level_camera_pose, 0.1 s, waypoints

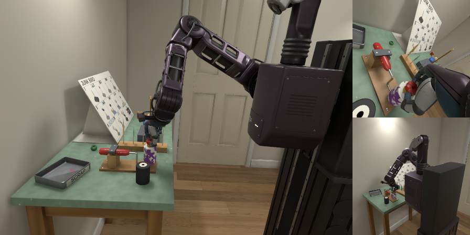R -66 307 647, 0 100 0, -45 0 89, 11, tips 16 22 90, 15 55 91, 6 37 55, -8 34 51, -18 34 45. Base. Camera 400, 2 30 95, 100 -7 0
R484577412500600500455500589011t500500500i500500500m500500500r500500500l500500500 B500500500

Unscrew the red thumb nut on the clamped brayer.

R483577412500600500434500575000t501521489i504478486m500501498r500500499l500501499
